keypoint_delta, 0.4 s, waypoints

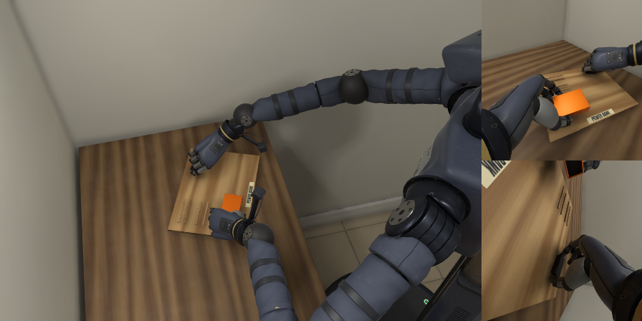R -142 1170 924, -55 79 28, -46 0 -89, 30, tips 15 15 124, 15 77 125, 6 43 75, -10 40 66, -22 39 60. L -46 1131 724, 13 76 64, 98 1 -21, 29, tips 15 -16 124, 15 -74 125, 6 -45 63, -10 -42 56, -22 -42 51. Base. Camera 1192, -1 78 63, 100 1 0

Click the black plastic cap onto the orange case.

R500499500492500484508501515t502523495i503478495m500500497r500500497l501500497 L500499500485501503515501496t502477495i503522495m500500500r500500500l500500500 B500500500
